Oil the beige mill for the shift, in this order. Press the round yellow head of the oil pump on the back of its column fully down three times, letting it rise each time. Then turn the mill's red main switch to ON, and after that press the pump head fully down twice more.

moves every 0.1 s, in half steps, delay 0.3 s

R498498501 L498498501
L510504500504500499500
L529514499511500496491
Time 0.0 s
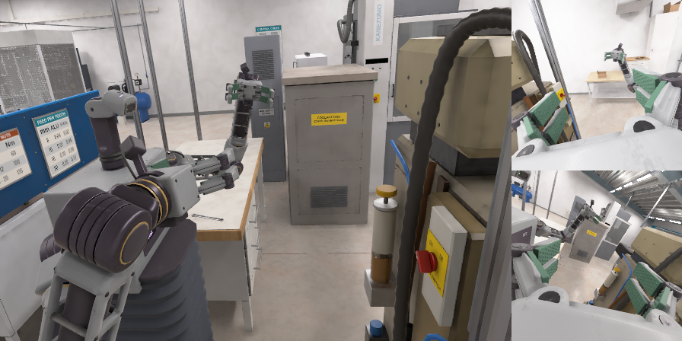C521 R469548386528507596595484474112e411634330 L489539509506508400402482492112e455624600

L556528497520498494500
L581542495528496494480
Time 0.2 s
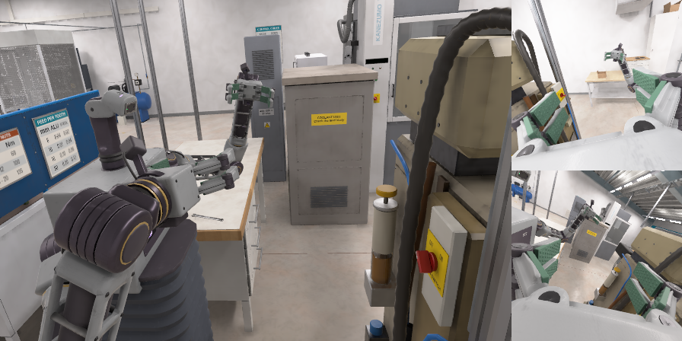C521 R470548386528506596595484474112e411634330 L490539509506509401402483492112e456624600

L596550494534496496500
L600552495536494494478
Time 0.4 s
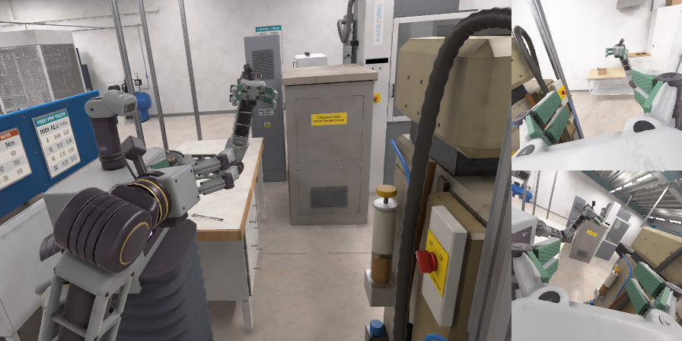C521 R469548386528506596595484474112e411634330 L495542508507515401402485491103e457622599

R496496501 L598552494536492494500
L596552494536492494477
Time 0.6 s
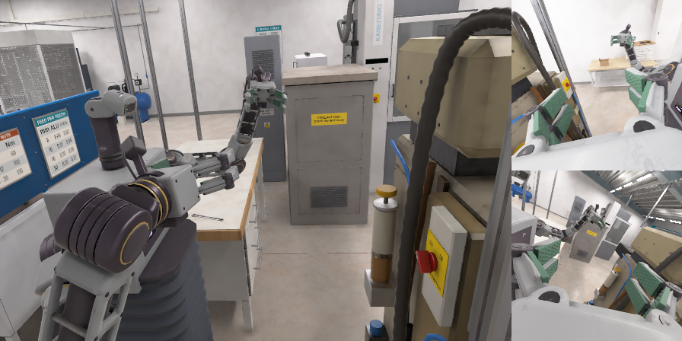C521 R470548386528506596595484474112e411634330 L506547508508526404401488488089e461618598

L596554494536490494500
L596554494536488494475
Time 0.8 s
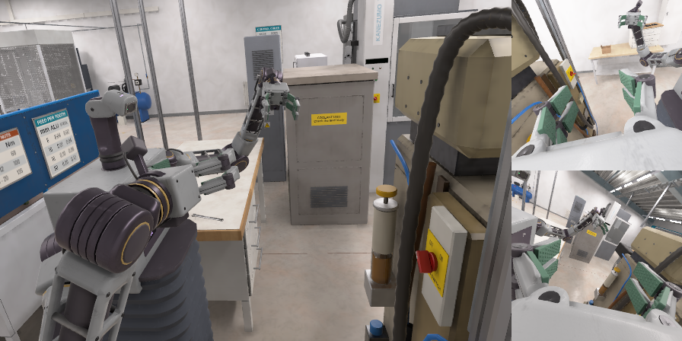C521 R470548386528506596595484474112e411634330 L517553507511538408401492485074e464613595

L597556496536488494500
L597556496536488494472
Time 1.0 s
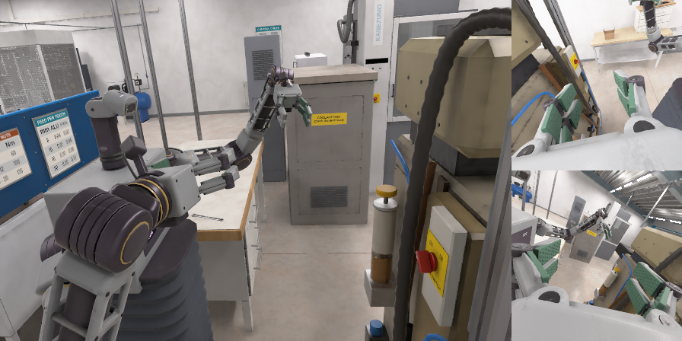C521 R470548386528506596595484474112e411634330 L527559506514550414402496482058e468609592

L596556496538486497500
L594556495538484497468
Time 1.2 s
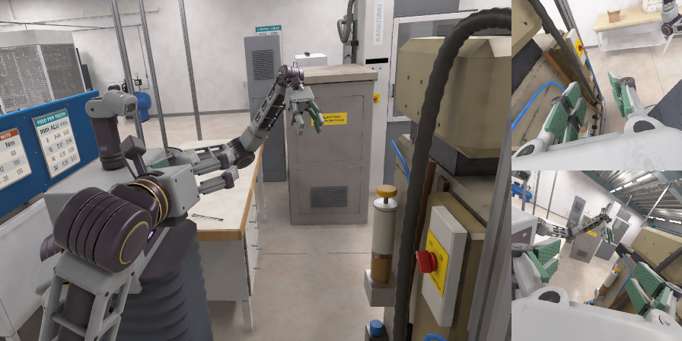C521 R469548386528506596595484474112e411634330 L540566505519562424403501477038e472606588

L594558495538484497500
L591560497538484497500
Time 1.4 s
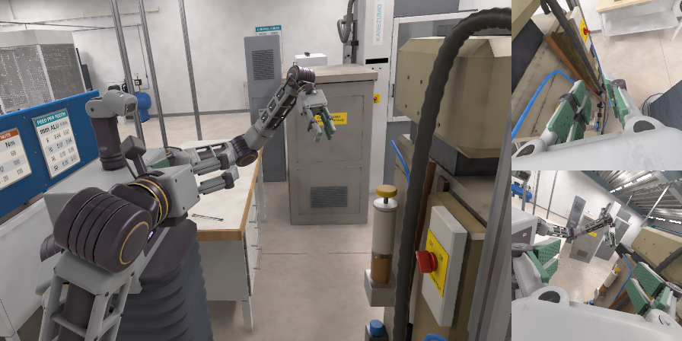C521 R470548386528507596595484474112e411634330 L548571505522569431404504474022e475602584

L589560496538484497500
L587562498538486497500
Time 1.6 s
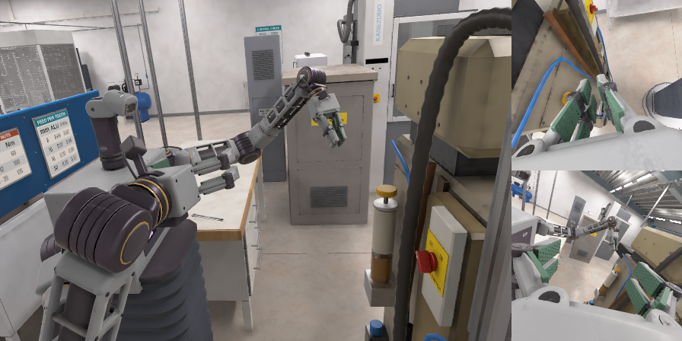C521 R470548386528506596595484474112e411634330 L558577504525578442405509470000e479598579

L585564498538486497500
L581566499538488495500
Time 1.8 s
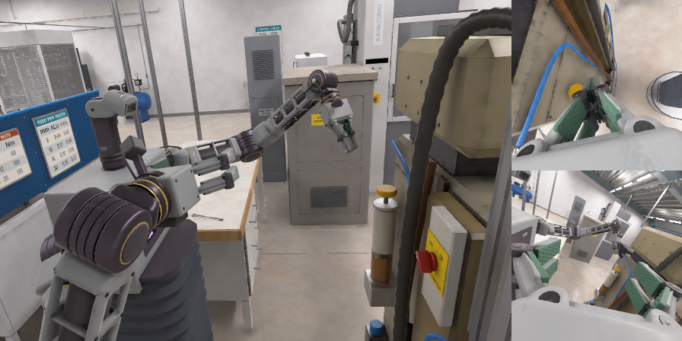C521 R470548386528506596595484474112e411634330 L568584504528585455407513466000e482594572

L570560498537492492500
L557552501531494491500
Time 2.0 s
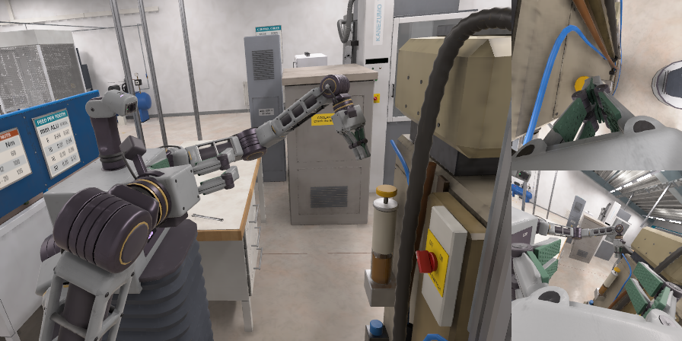C521 R470548386528506596595484474112e411634330 L577591503530590468408518464000e485591565

L539542501523496491500
L524530502516500494500
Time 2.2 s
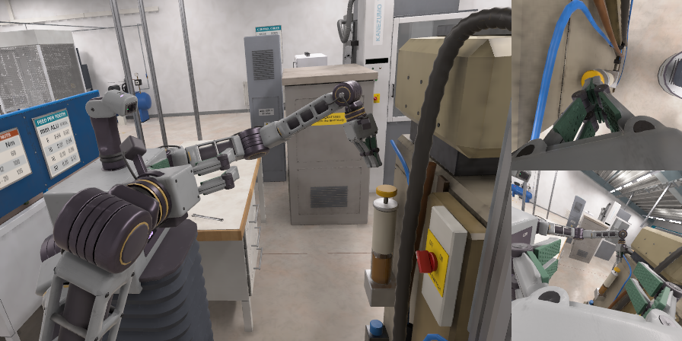C521 R470548386528506596595484474112e411634330 L586597503532593481410524465000e487589558

L512516503510502494500
hold
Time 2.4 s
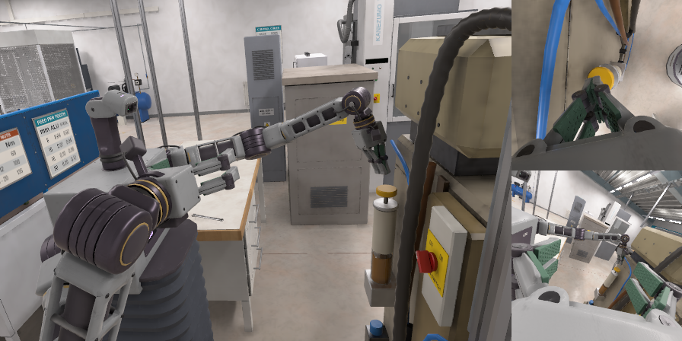C521 R470548385528506596595484474112e411634330 L591603502535593491411530466000e488588553

L498498501
hold
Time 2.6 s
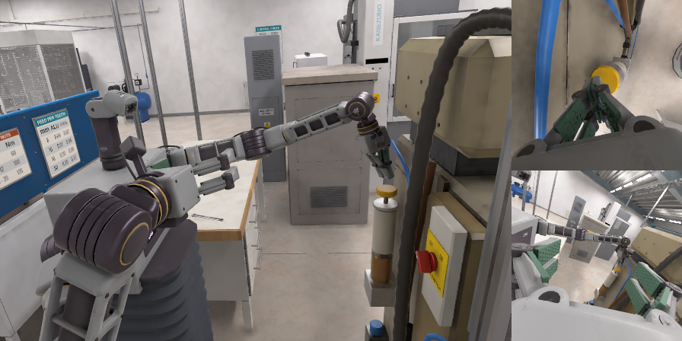C521 R470548386528506596595484474112e411634330 L592605503536593493411532468000e488588552

hold
hold
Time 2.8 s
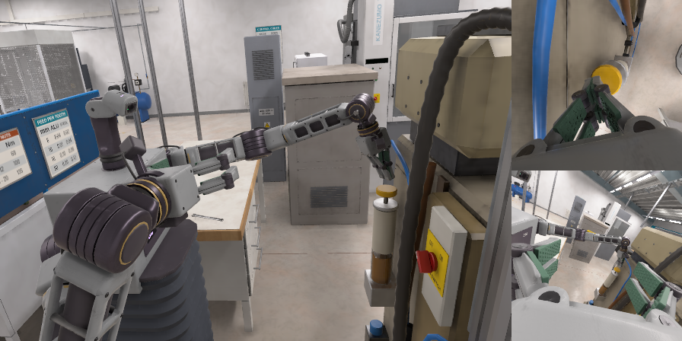C521 R469548386528506596595484474112e411634330 L592605503537593493411533468000e488588552

hold
L495496505
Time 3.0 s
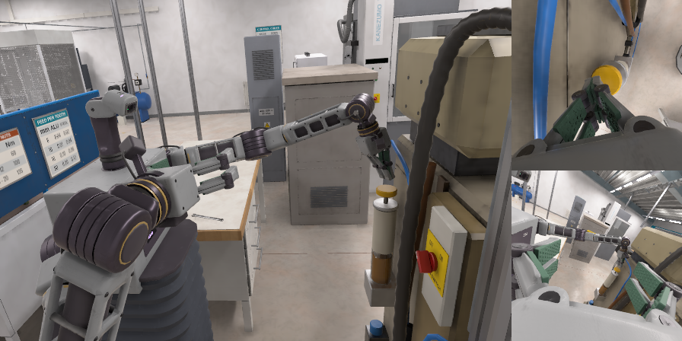C521 R469548386528506596595484474112e411634330 L593605502537593493411533468000e488588552

hold
L495496505
hold
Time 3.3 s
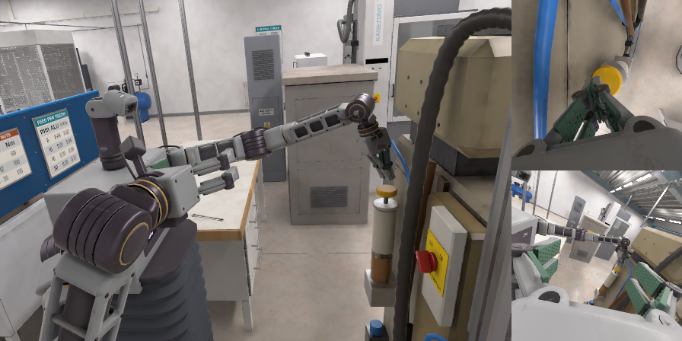C521 R470548386528506596595484474112e411634330 L592605502537593493411533468000e488588552

hold
L493516496500498500500
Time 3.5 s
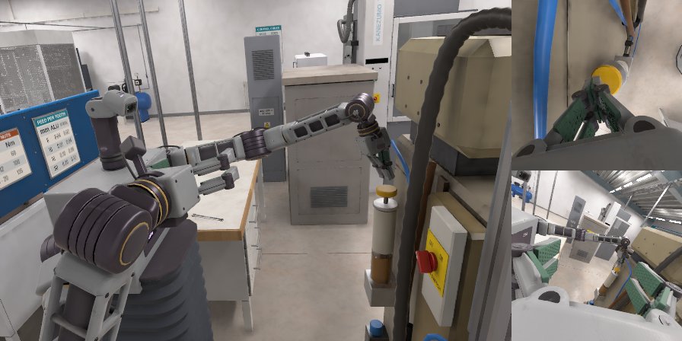C521 R469548386528506596595484474112e411634330 L592604503537593493411533468000e488588552

L490536489
L494548492
L496546499
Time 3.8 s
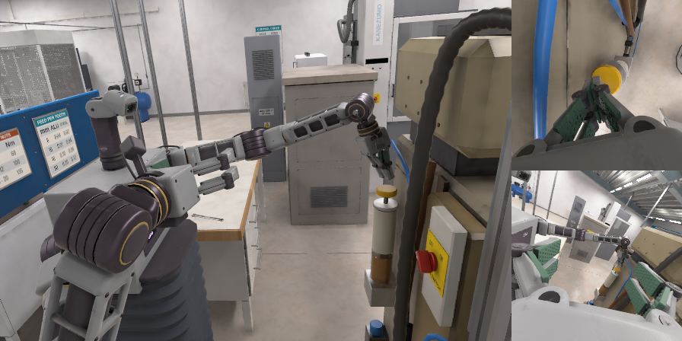C521 R469548386528506596595484474112e411634330 L592606502537593493412533467000e488589553

L495542503
L495546503e502530499
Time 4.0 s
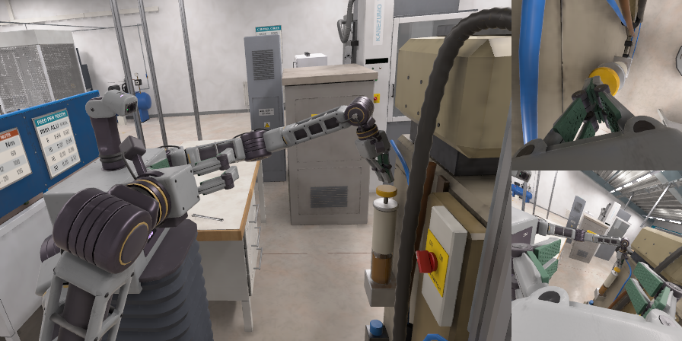C521 R469548386528506596595484474112e411634330 L591610501537593494412533467000e488592554

L497544503
L497542503
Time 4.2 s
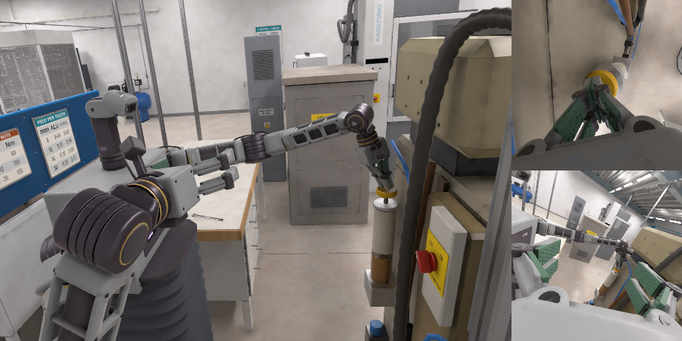C521 R469548386528506596595484474112e411634330 L591614501538592494412534467000e488594555

L497538503
L497536503
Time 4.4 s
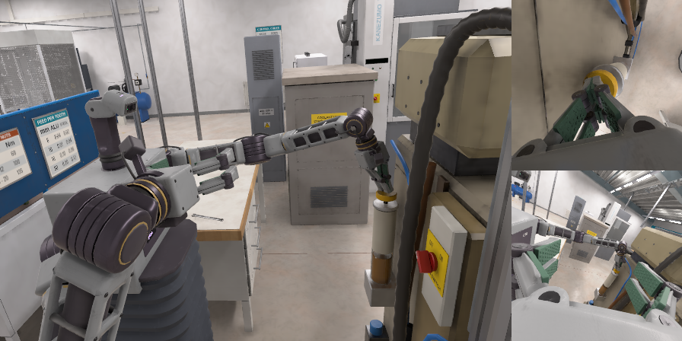C521 R469548386528506596595483474112e411634330 L591617501538592494412534467000e488597555

L497536503
hold
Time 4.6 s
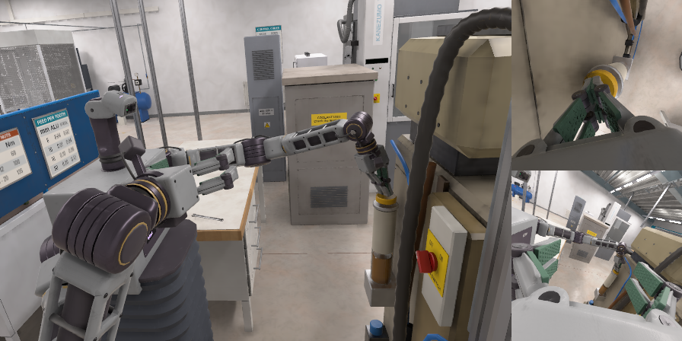C521 R469548386528506596595483474112e411634330 L591619501539592494412535467000e488597556

hold
L497510503
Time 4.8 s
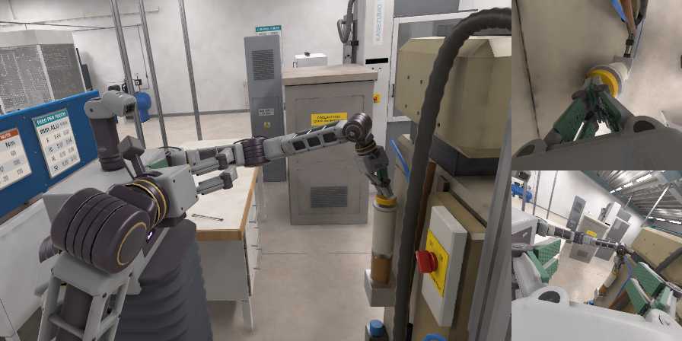C521 R469548386528506596595483474112e411634330 L591619501539592494412536468000e488597556

L497482503
L497458503
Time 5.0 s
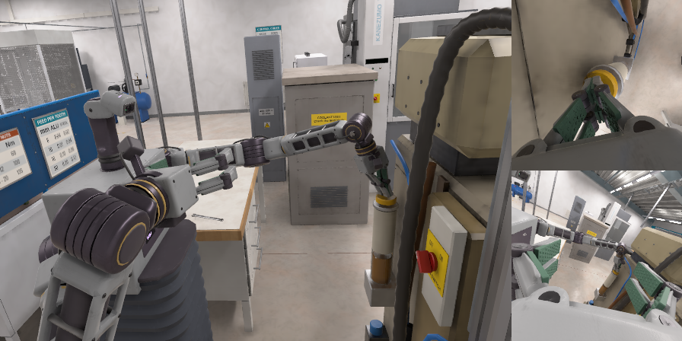C521 R469548386528506596595483474112e411634330 L591619501539592495412536468000e488597556

L497450503
L497462503
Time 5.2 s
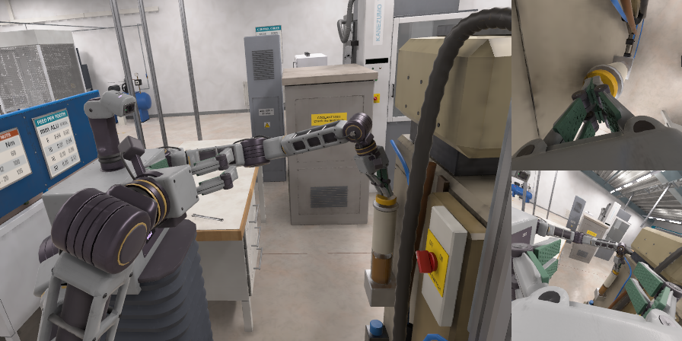C521 R469548386528506596595484474112e411634330 L591618501538592495412535468000e488596555

L495478503
L495508503
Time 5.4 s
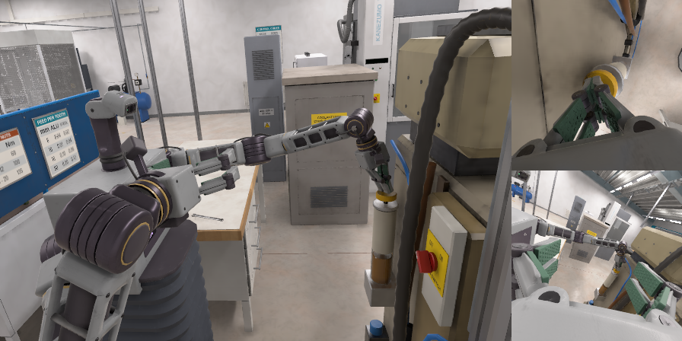C521 R470548386528506596595484474112e411634330 L591613501537593494412533467000e488593553

L497530503
L497542503
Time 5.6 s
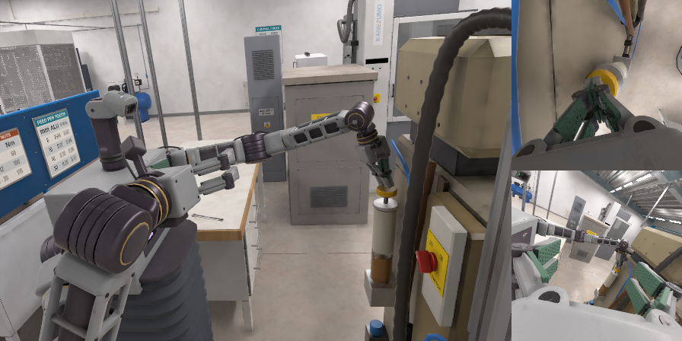C521 R470548386528506596595484474112e411634330 L591610501537593494412533467000e488592553

L498544501
L498544501
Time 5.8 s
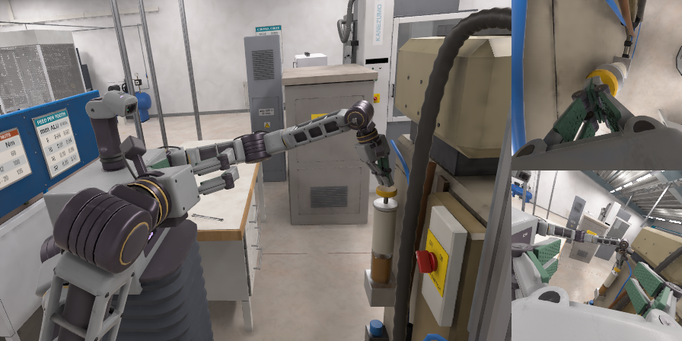C521 R469548386528506596595484474112e411634330 L591612501537593494412533467000e488593554

L498542501
L497540503
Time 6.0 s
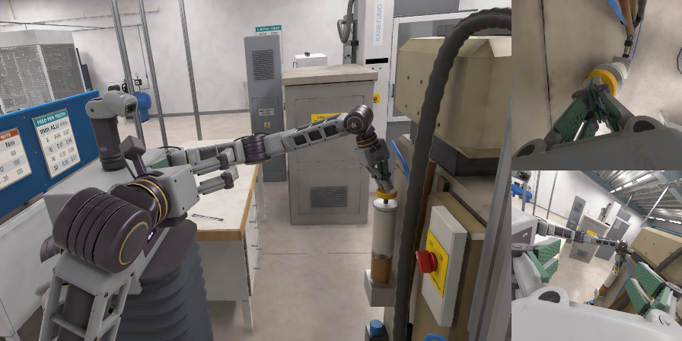C521 R469548386528506596595483474112e411634330 L591615501538592494412534467000e488595555

L497536503
R499498504 L497534503
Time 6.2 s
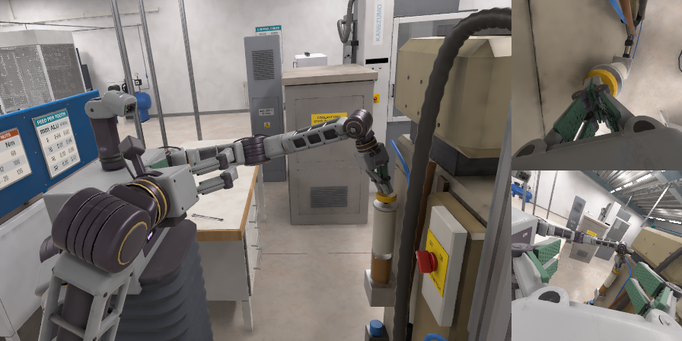C521 R469548386528506596595483474112e411634330 L591618501538592494412534467000e488596555

L498530501
L498508501
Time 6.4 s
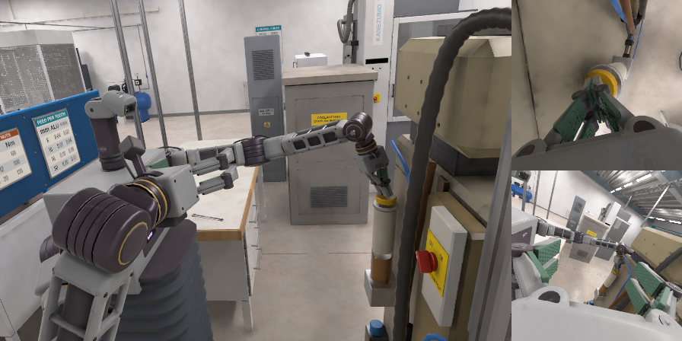C521 R469548386528506596595484474112e411634330 L591619501539592494412535467000e488597556

L500482502
L498458501
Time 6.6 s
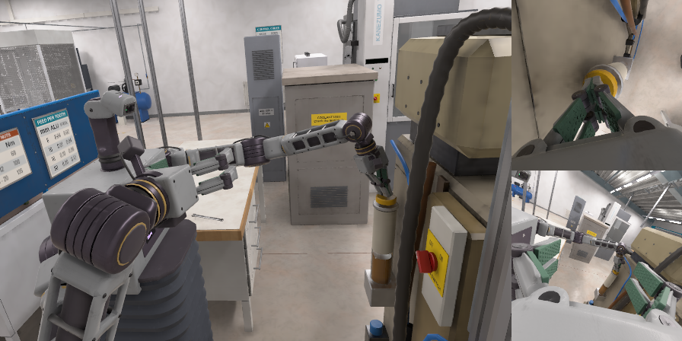C521 R469548386528506596595483474112e411634330 L591619501539592495412535468000e488597556

L497450503
L498462501
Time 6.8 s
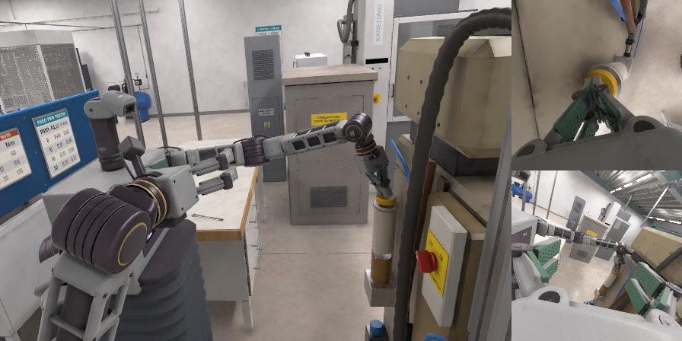C521 R469548386528506596595484474112e411634330 L591618501538592495412534468000e488595555

L498480501
L497508503
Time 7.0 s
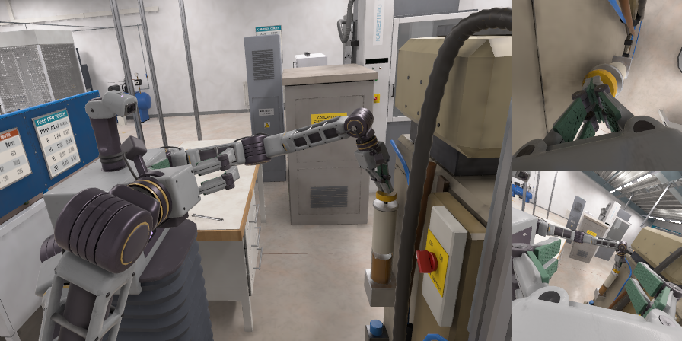C521 R470548386528506596595484474112e411634330 L591613501537593494412533467000e488592553

L497530505
L495542503
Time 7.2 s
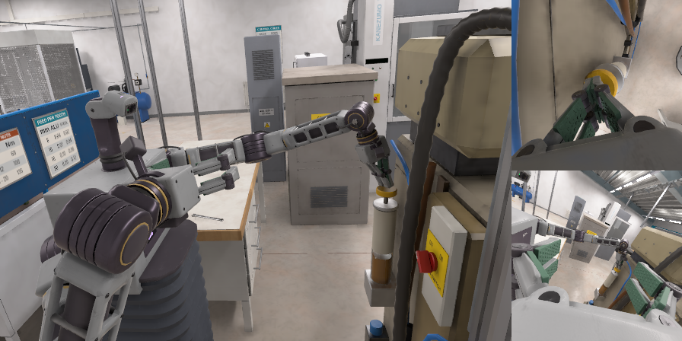C521 R470548386528506596595484474112e411634330 L591610501537593494411533467000e488591553

L495544503
L497544503
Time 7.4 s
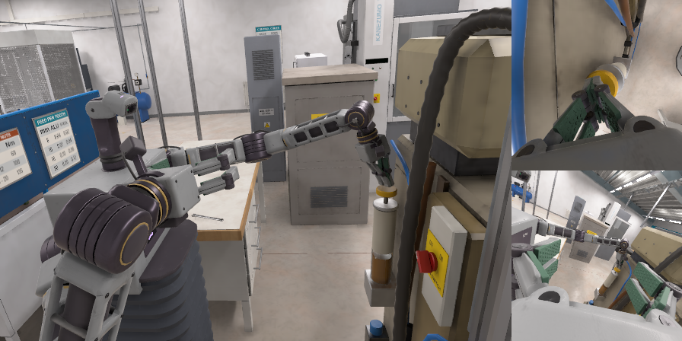C521 R469548386528506596595484474112e411634330 L591612501537593494412533467000e488593554

L497542503
L497540503
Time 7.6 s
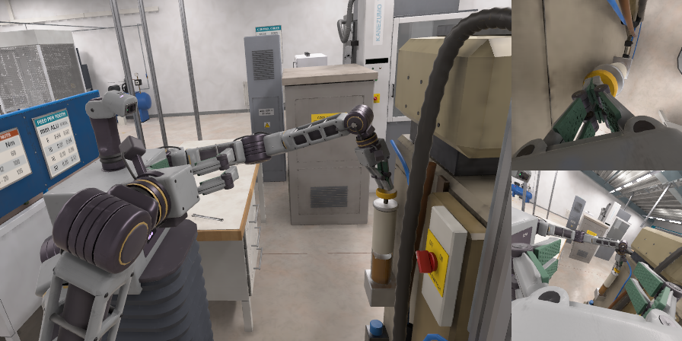C521 R469548386528506596595484474112e411634330 L591615501538592494412534467000e488595555

L497538503
L497534503
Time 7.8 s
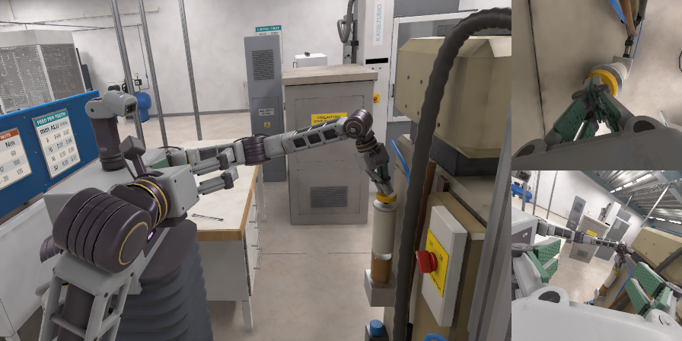C521 R469548386528506596595484474112e411634330 L591617501538592494412534467000e488596556

hold
hold
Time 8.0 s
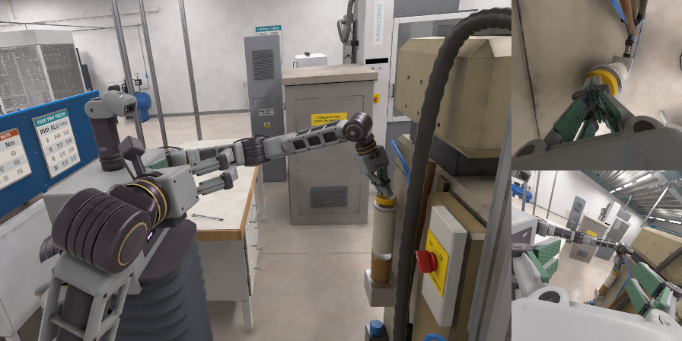C521 R469548386528506596595483474112e411634330 L591619501539592494412535467000e488597556

R515510508505502503500 L497508503
R531522509512504509500 L497482503
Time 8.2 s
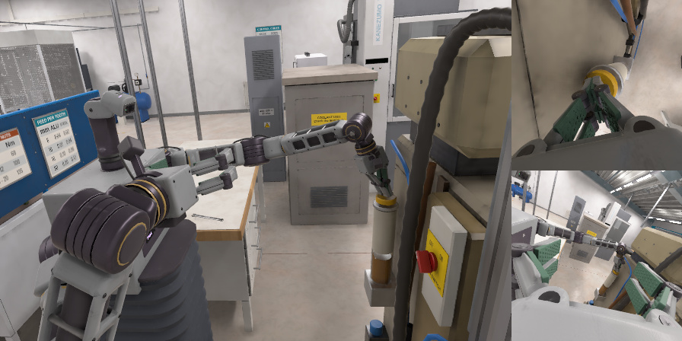C521 R469548386528506596595483474112e411634330 L591619501539592494412535468000e488597556

R548538513521506515500 L497458503
R556546513528508519500 L497450503
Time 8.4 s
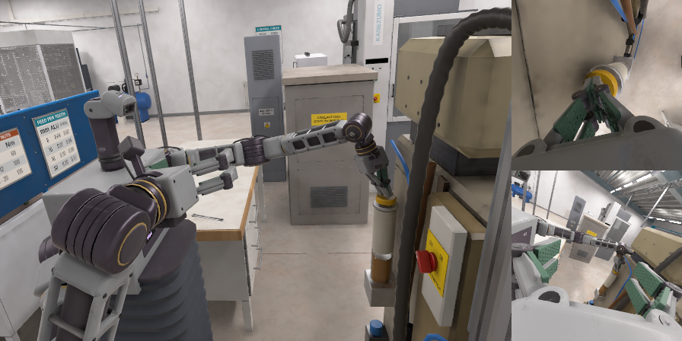C521 R469548386528506596595484473112e411635330 L591619501539592495412535468000e488596555

R560552514530508520500 L497452503
R560550514530508520500 L497458503
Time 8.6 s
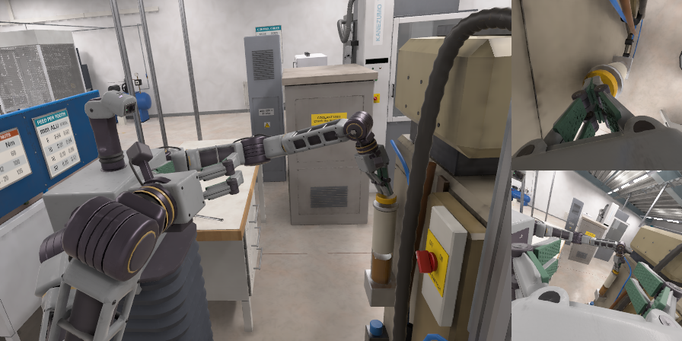C521 R474551387529502596595489471112e410640333 L591615501537593494412534468000e488594554

R560548514530510520500 L495468503
R558548514530510521497 L495480503
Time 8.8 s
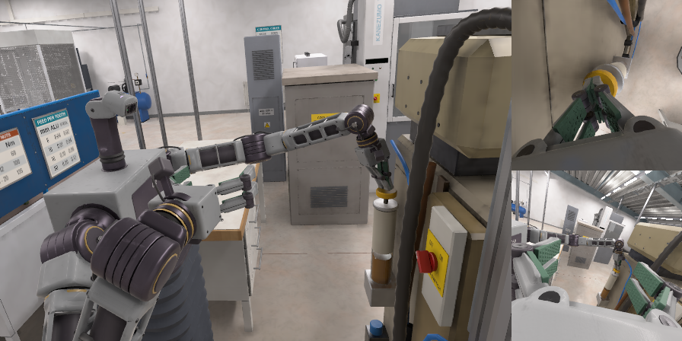C521 R480557388532494594595500468112e409647337 L591611501537593494412533467000e488591553

R556548513530510521500
R556546513530510521492
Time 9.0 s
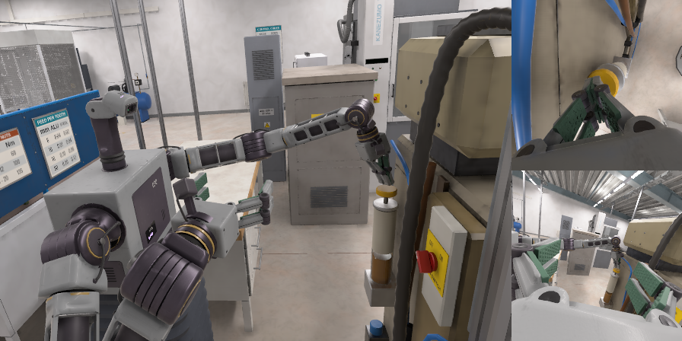C521 R487562389535486592593510466112e407652340 L592607501537593494412533467000e488589552

R557544511530510520500
R554542513530508520495
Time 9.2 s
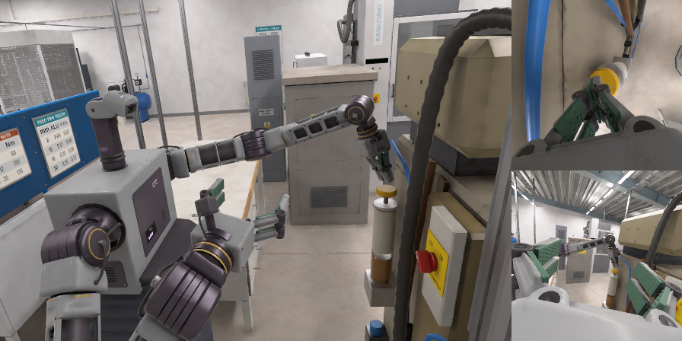C521 R495568391541477588590524464109e405657344 L591605501537593494412533467000e488589552

R553540511530510521500
R551538510530510521495
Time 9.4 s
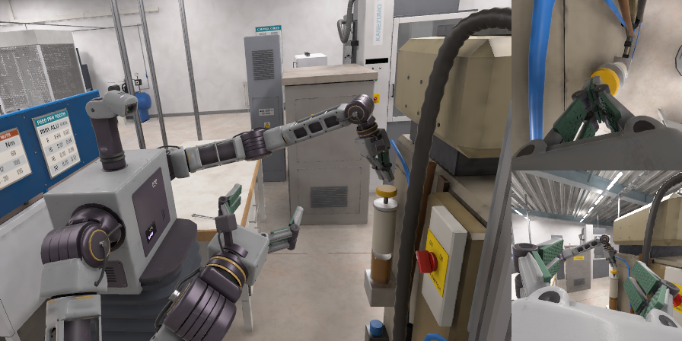C521 R500572391545472585588532465104e403661347 L591605501537593494412533467000e488589552

R549536510530510521500
R549536510530510520495
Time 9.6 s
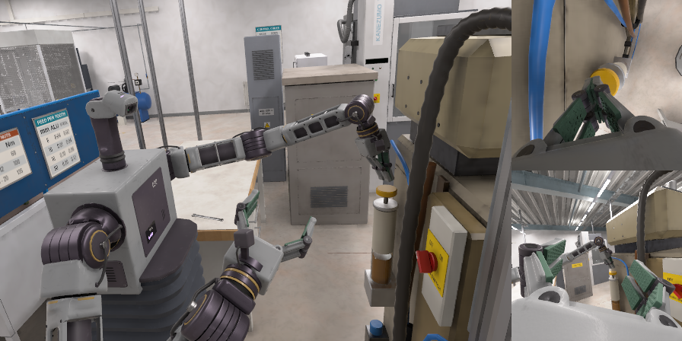C521 R506577392549466580584542466099e402664351 L591605501537593494412533467000e488589552

R547534509530510520500
R547534509532510522495
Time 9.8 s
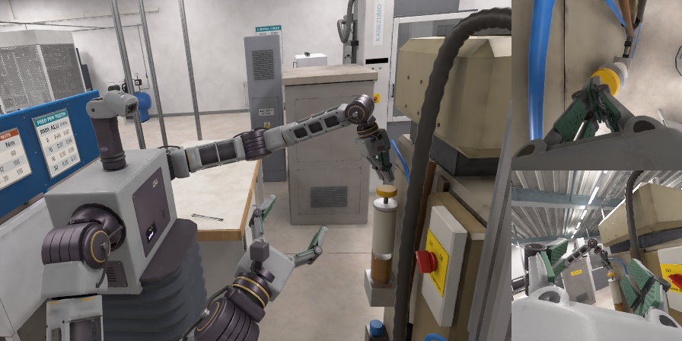C521 R513582393556461573578555470094e401666353 L591605501537593494412533467000e488589552

R545530509532510522500 L498496501
R544530506530510521495
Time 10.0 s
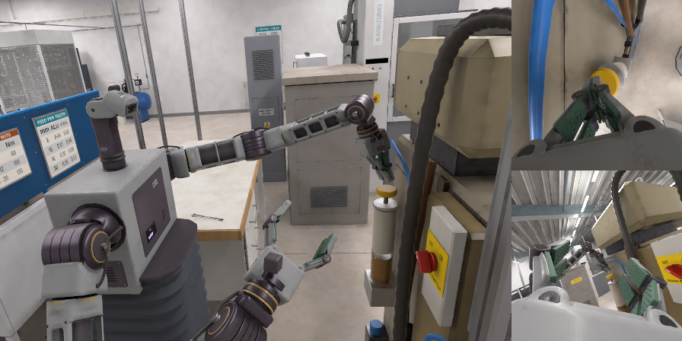C521 R517585394560458568574561473089e400668356 L591605501537593494412533467000e488589552

R542528506530508521500
R542526506530510521495
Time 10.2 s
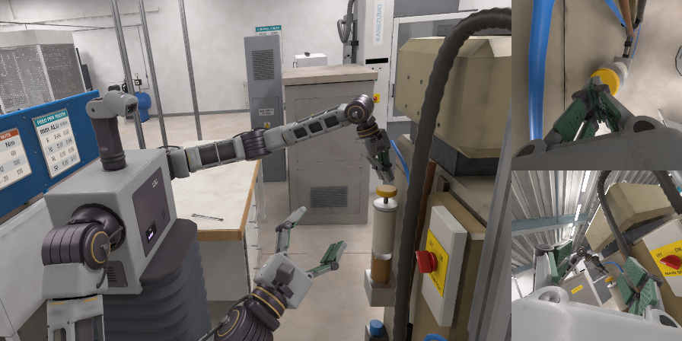C521 R522588395565455561568570479083e400669357 L591605501537593494412533467000e488589552

R540524505530510520500
R538522505530510520495
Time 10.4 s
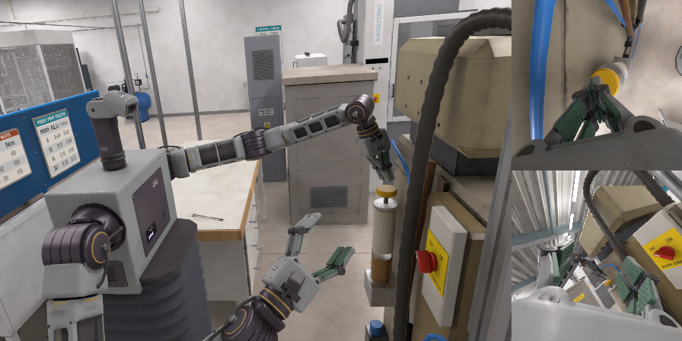C521 R527592395570454554562577485078e400669358 L592605501537593494412533467000e488589552

R538522505530510521500 L495498503
R536518504530510521495
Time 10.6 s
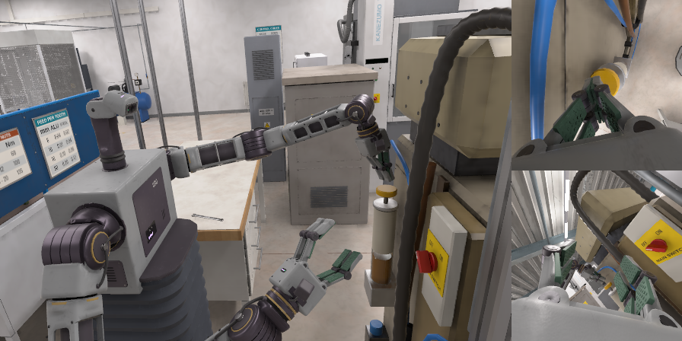C521 R533595396577454545554584494073e400669356 L592605501537593494412533467000e488589552

R534516502530510520500
R533516500530510520500
